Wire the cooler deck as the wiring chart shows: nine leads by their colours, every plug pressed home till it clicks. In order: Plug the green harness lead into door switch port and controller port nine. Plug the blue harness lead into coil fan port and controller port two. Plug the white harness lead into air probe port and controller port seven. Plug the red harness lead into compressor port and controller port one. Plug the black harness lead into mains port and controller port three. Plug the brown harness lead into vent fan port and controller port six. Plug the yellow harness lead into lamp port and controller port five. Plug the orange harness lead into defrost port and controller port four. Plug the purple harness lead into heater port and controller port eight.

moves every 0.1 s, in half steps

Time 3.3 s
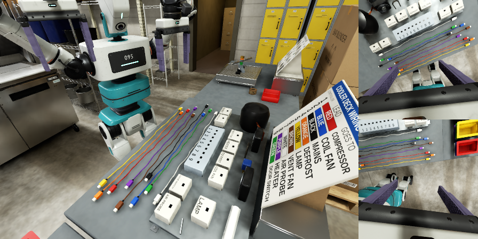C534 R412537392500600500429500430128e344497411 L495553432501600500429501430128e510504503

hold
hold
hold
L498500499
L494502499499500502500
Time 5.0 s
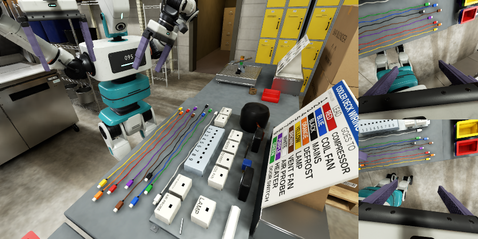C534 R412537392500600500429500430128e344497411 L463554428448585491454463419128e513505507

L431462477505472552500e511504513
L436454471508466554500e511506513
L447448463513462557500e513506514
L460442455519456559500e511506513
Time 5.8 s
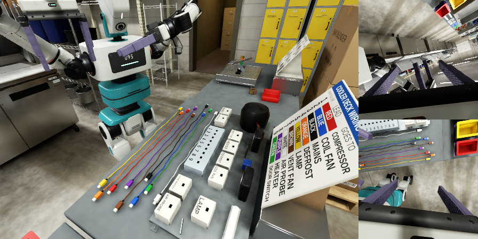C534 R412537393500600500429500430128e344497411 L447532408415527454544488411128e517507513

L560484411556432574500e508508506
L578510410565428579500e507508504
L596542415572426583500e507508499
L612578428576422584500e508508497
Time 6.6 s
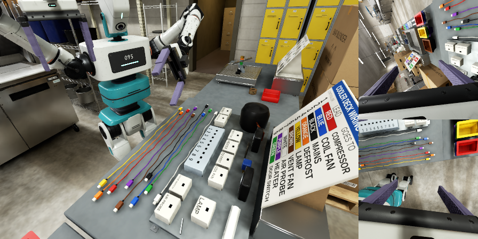C534 R412537392500600500429500430128e344497411 L486558382473535410534591525128e520511512

L606656555564428538500e511520492
L601648575561432525500e512522490
L595636590557436516500e512522490
L589620603553442507500e512522490
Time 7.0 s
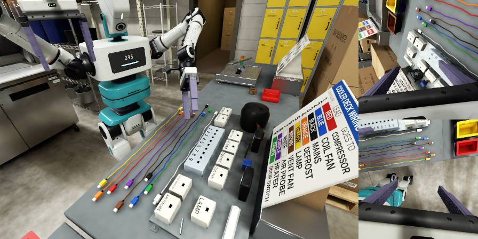C534 R412537392500600500429500430128e344497411 L512594398507574433479567571128e523516511

L582606610552448500500e512524490
L575590616551452497500e512528490
L566574620548456494500e511526492
L556560622548460491500e509524491
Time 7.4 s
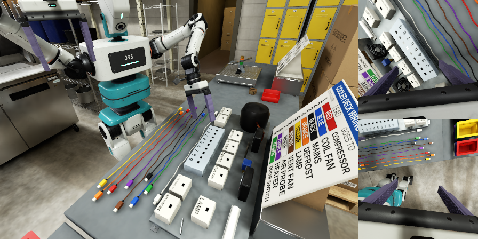C534 R412537392500600500429500430128e344497411 L526613420524591466453542578128e526522510

L548546620546462490500e509524491
L541532616543466491500e508524493
L534520612541468490500e507522495
L528512607540472489500e507522495
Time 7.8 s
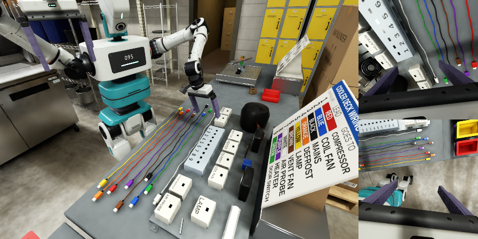C534 R412537392500600500429500430128e344497411 L536623449534594509432518571128e528527509

L522504597537474490500e505520494
L517498588535478489500e505520494
L513492579532480490500e504518493
L509488570528482490500e505516496
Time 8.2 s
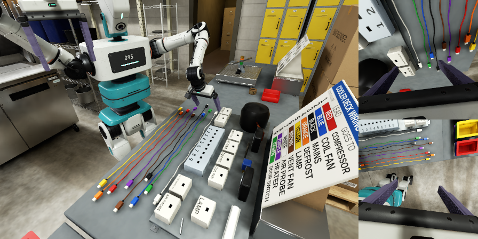C534 R412537392500600500429500430128e344497411 L540623469536585538421506561128e530531509

L505486559525484491500e504514497
L503486551522488493500e504514497
L503488542519490494500e502512496
L503488533516492495500e502510496
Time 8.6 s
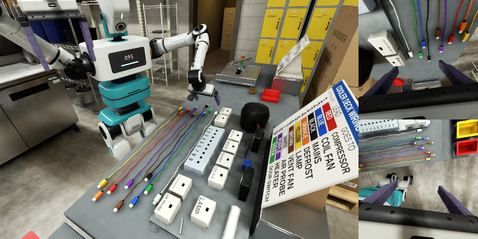C534 R412537392500600500429500430128e344497411 L541620480536575555415502553128e531534509

L500490525513494498500
L501494516508496497500
L500496509
hold
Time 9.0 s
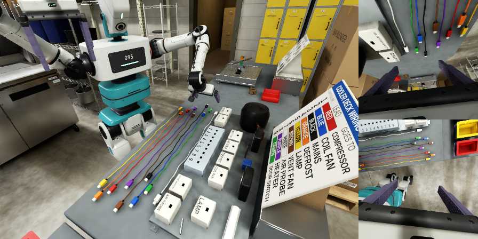C534 R412537392500600500429500430128e344497411 L541618484535571561414500550128e531535508

hold
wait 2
R496502498500502500500
R494504495503506499500
R489506492504510497500
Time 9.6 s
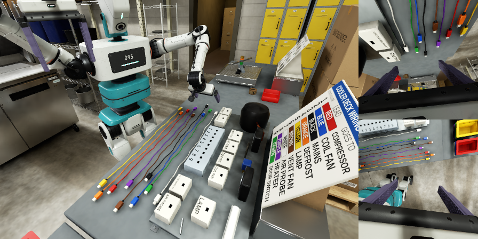C534 R412537392500600500428500431128e344497411 L541618484536571561414500550128e531535508

R484510487506514497500
R479512484509518496500
R475516483511520497500
R471522483512524495500
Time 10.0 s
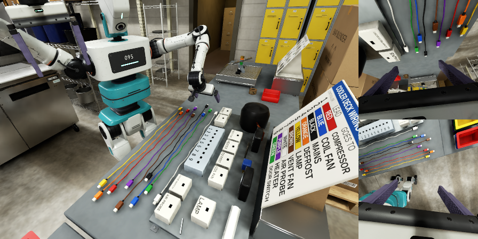C534 R407540389504600507419507441128e339501409 L541618484536571561414500550128e531535508

R469526482514528494500
R467532481516530495500
R467538481520530497500
R466544482524532497500
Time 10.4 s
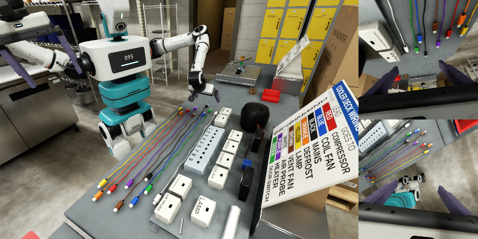C534 R401546385510598516410516459128e332510406 L541618484536571561414500550128e531535508

R469552486526534498500
R475558492529536497500 L500500500
R489560494532536494500
R514560498536538487500e474576480
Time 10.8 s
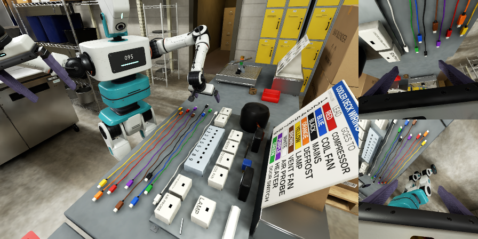C534 R395559383522591535404526492128e325525401 L541618484536571561414500550128e531535508

R549554501542542477500e478580482
R587536502546546468500e485582481
R614510498550548461500e495580479
R628486492555550459500e501578480
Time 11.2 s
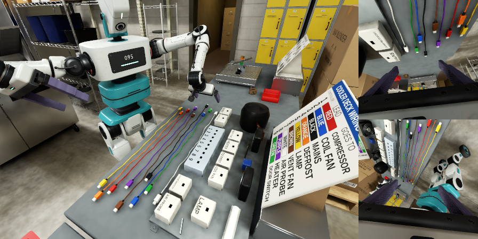C534 R412567383555567550416542536128e321542397 L541618484536571561414500550128e531535508

R630470484561548462500e508576480
R627460476566546464500e517576480
R627454469573544468500e526574475
R626452462580540472500e536568474
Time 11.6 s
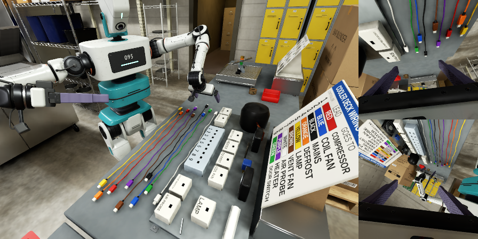C534 R436561379582529550443534575128e325560392 L541618484536571561414500550128e531534508

R625454459586536477500e543558473
R621466459591532484500e550552474
R621480462592526492500e559548472
R624496470593520499500e569540471
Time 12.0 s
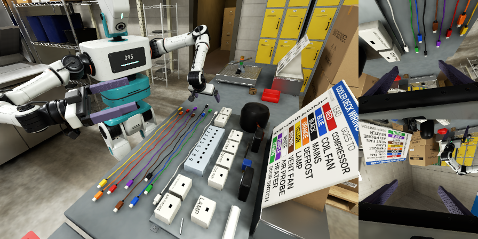C534 R466552370594486530467474591128e337572386 L541618484536571561414500550128e531535508

R629516481594516506500e575536473
R630536498592514514500e580532476
R629556517588512521500e584520476
R626572534585510528500
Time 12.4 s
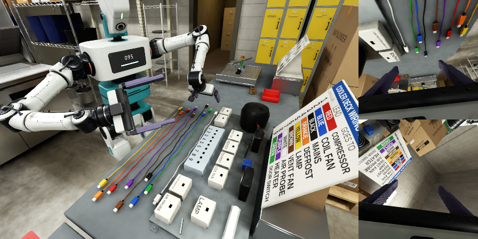C534 R494560370598481509479419555128e355578380 L541618484536571561414500550128e531535508

R616586545576510535500
R600592543567514540500
R577594529558520544500
R553594514547524549500e573462490
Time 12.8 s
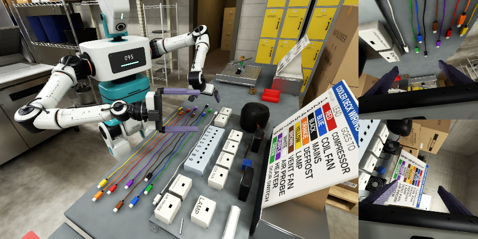C534 R517579379600508496508401506128e375576376 L541618484536571561414500550128e531535508

R531594505538526553500e571456494
R511594506531526557500
R488590510526524559500
R469582516521520560500e557438503
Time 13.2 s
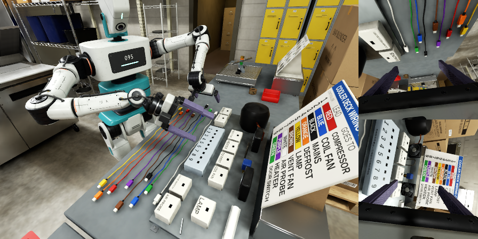C534 R520599381586549485545414477128e388567376 L541618484536571561414500550128e531535508

R450574522515518562500e549436505
R436564523512516563500e547442509
R424558524508516563500e547444513 Le498500499
R417548517502514562500e545444517
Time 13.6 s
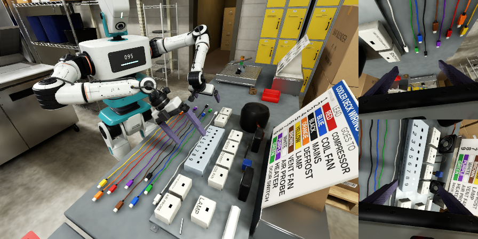C534 R509612385558580483572441464128e399554377 L541618484536571561414500550128e531534508

R414534505495512561500e552448522
R416526488487512559500e553452528 Le504508502
R423518471479510554500e558460532
R434508457474510550500e556464536
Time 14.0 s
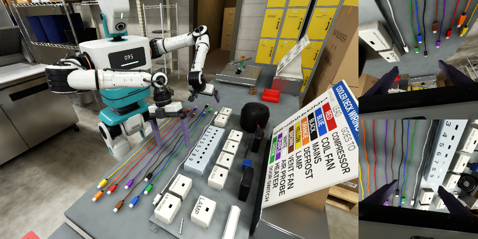C534 R491620385516595474587474458128e409544383 L541618484536571561414500550128e531535508

R447494450471510543500e553470537
R456484450470508536500e548480534
R463478454473508531500e542482533
R472472458473508526500e535484532
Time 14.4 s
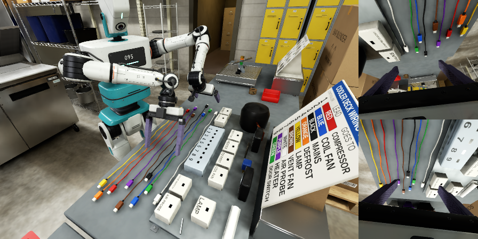C534 R478617373483586453589493455128e419538390 L541618484536571561414500550128e531535508

R477468466477506522500e530484529
R480468474480506517500e524486524
R484472478484506514500e519492519
R489478483487504511500e517496515
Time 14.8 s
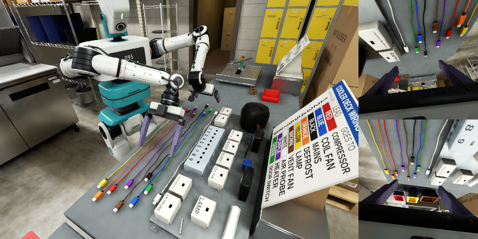C534 R474611367469575442587499451128e425535395 L541618484536571561414500550128e531535508

R492482489489502508500e511494513
R494488495
hold
R501500498499500502500
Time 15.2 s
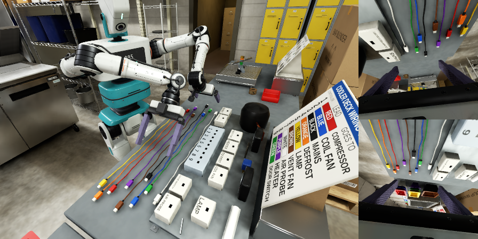C534 R473608365466571439587500451128e426534397 L541618484536571561414500550128e531535509

hold
R500502500
R498500499500500500460 L500500500500500500460
R500502500500500500460 L500502500500500500460
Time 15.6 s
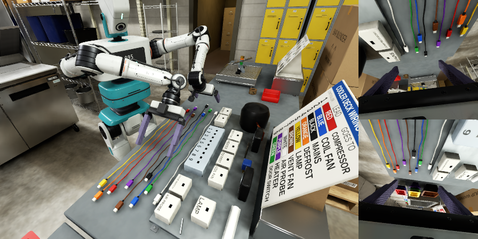C534 R473608365465570438587500451128e427535397 L541618484536571561414500550128e531535509

R500506500500500500460 L500504500500500500460
R500520500500500500460 L500514500502498501460
R500534500501500498460 L500522500502498501460
R500544500501500498460 L499530502500500500460
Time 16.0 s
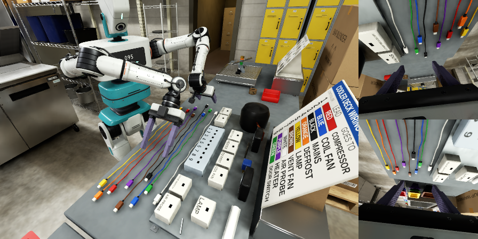C534 R473611365465570438587500451088e427537397 L541620484535571562413500550088e531537507

R499548502500500500460 L499532502498502499460
R499548502500500500460 L501532503500500500460
R500550500500500500462e512526504 L501532503e499514488
R499550497e511522506 L503534504500500500460
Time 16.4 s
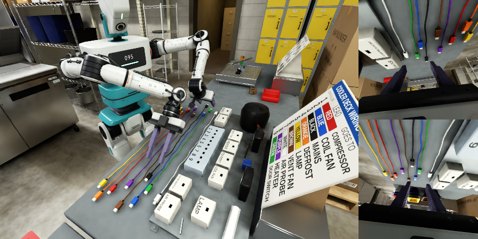C534 R473621365465571439587500450048e429543397 L541627485535571562413500550075e532541506

R497548496e508526502 L503532506500500500460
R495548493 L506530510500500500475
R493544487 L507526513
R491536486 L506522514
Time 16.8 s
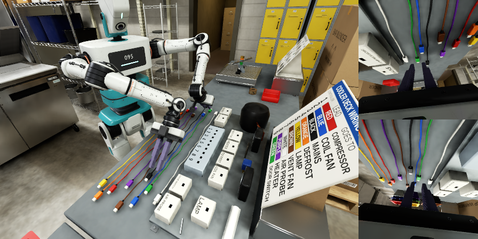C534 R472633364465571439587500450022e430549397 L542634487535570562413500550023e532544506

R491524486 L505516512
R496512491 L503508506
hold
R500500500
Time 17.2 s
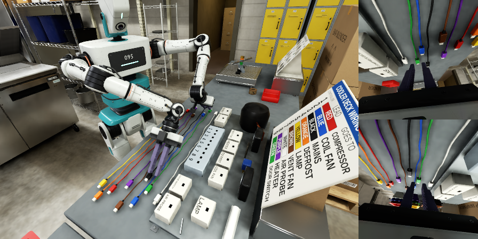C534 R470637362465571439587500451022e429551396 L543637488535570562413500550023e533545507

R500500500
L502500501
R497502494 L503502506
R493504487 L509504514
R485514472e482520482 L517512524
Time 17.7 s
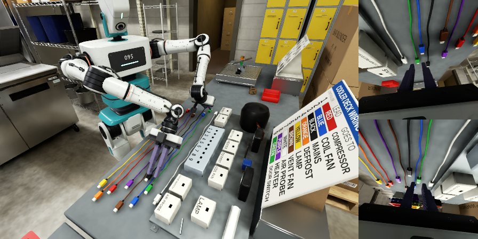C534 R469637360465571438587500451022e429551395 L545637491535571562413500550023e533545508

R480524460 L525522538
R481534463 L521532533500498500500e514528534
R489536478 L512536520e510534521
R496530491e491528495 L506532510
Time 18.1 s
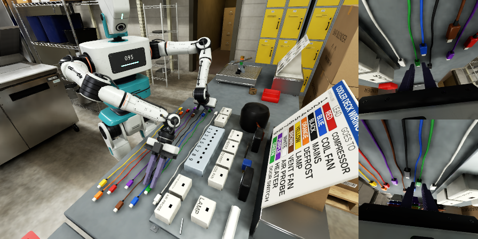C534 R466644353465571439587500450022e425557392 L548643496534571562413499549023e536550514

R499520497e493526496 L504520502
R500512500e498518499 L500510500
R500504500
hold
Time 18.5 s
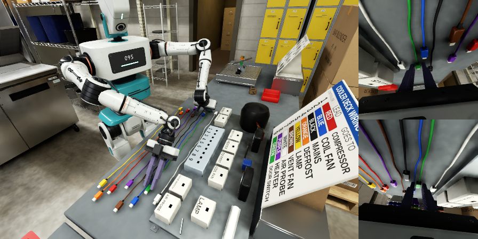C534 R466646353465570438587500450023e425561392 L549646497535570562413500549023e536552513

R500504500501500498478 L499500497500500500477
hold
L500500500
hold
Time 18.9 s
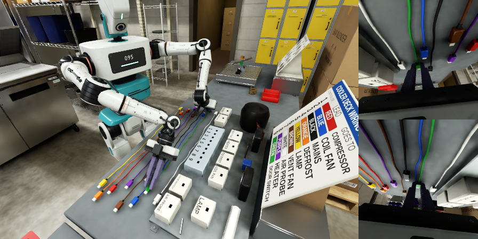C534 R466646353465571438587500450015e424561391 L548646497535571562413500549015e536552513

hold
hold
R500504500502502496500 L499494497498498499500
R502500501503504495500 L498484495495496497500
R502494501505510487500 L495462488487490495500
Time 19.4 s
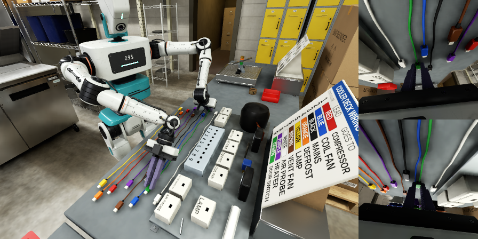C534 R466646353465572440586499449015e424560391 L548645496534571561412501548015e536551514

R503486504508516477500 L491442482479484493500
R503478504508520472500 L484436467474480493500
R503478504509522471500 L475442453472478492500
R503480504509522469500 L471454440471478491500
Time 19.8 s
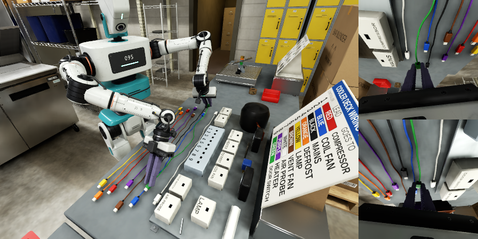C534 R467642354474582449575484435015e417556386 L544631488530581549406516531015e536543520

R503478504509522469500 L467464429471478491500e494474490
R502478505509522471500 L465472425471478491500e492478480
R503478504509522471500 L465478423471478491500e491484477
R504478502509522471500 L464484422468478492500e491490477
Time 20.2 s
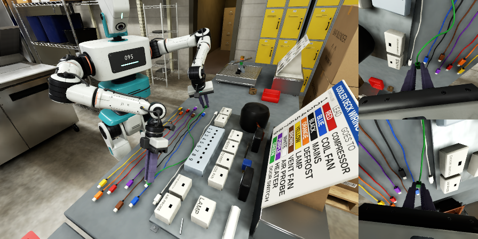C534 R467637355486590458558473423015e407552381 L536625471529589535404527511015e535539517

R502478501509522471500 L464484422468478492500
R504478500509522469500 L464486422470478493500
R505478498509522469500 L464488422471476491500
R506480497510522472500 L465490421469478491500
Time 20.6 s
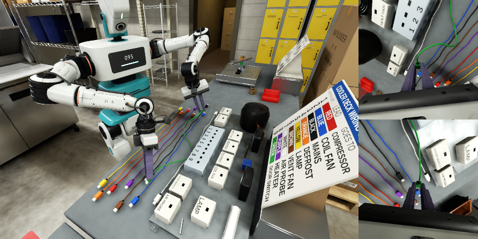C534 R468632355501594465537468413015e396551377 L528622454530593519406533487015e533537510

R506480497509522471500 L467490420469478491500e485492468
R507480495509522469500 L467490420468478492500e481488463
R509482491509522469500 L468490418469478491500e480494460
R510484489509522471500 L470492419469478491500e480500460
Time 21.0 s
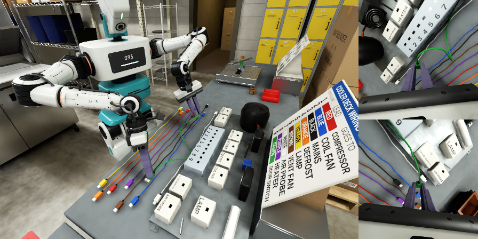C534 R470628353515594470517468407015e386551375 L522620439534594504412534467015e529536502

R510484489509522471500 L472494420471478491500e477504457
R509484487509522469500 L471494417470478493500e474502455
R509486487509522469500 L471496417468478492500
R512486486509522471500 L473498418469478491500
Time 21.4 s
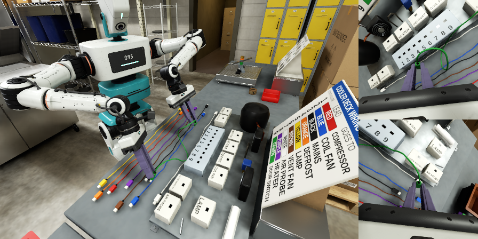C534 R472624351531591472494473404015e376553374 L515619421540591490421528445015e523537492

R512488486509522471500 L475498417469478491500
R510486485507522470500 L478500416469480491500
R510486485508522468500e465504502 L478500416469480491500
R512488486509522469500e467506503 L481500416469478491500e450516449
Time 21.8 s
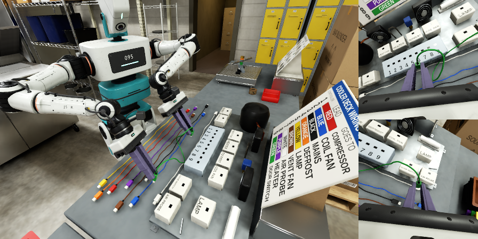C534 R475621347548582470470484406015e369555374 L509619401550583476436517426015e514540480

R512488486509522471500 L483502415469478491500e445522449
R510488485509522471500 L492504415469478491500e444526453
R509488487508520472500 L502510418471480491500
R507490490504514479500 L522516428477486492500
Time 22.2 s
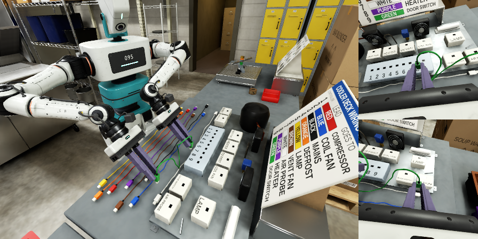C534 R477619344559574467455497411015e363558375 L508620384559575469448505415015e501546470

R505496494502508488500 L538524443485492494500
R504498497501504494500 L542530463
L533532481498500499500
L518520491
